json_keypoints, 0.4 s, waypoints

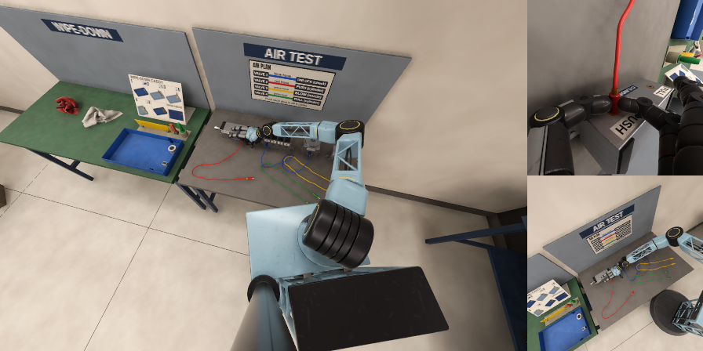R 824 242 45, 30 67 -67, 24 63 74, 7, tips 0 -17 157, 30 94 176, 0 13 160, -30 95 176. Camera 2 195 1093, 45 -6 -89, -13 -99 0
{"arm": {"points": [787.6, 161.2, 126.2, 820.8, 233.3, 35.3, 827.3, 250.5, 55.3], "thumb": [0.0, -17.4, 157.4], "index": [30.3, 94.4, 176.2], "middle": [0.0, 13.1, 160.2], "ring": [-30.3, 94.8, 176.5]}}

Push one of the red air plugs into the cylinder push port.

{"arm": {"points": [786.5, 160.9, 123.7, 827.1, 233.2, 36.5, 831.9, 245.7, 51.3], "thumb": [0.0, -3.6, 148.5], "index": [30.3, 94.3, 176.2], "middle": [0.0, -11.1, 143.5], "ring": [-30.3, 94.5, 176.6]}}
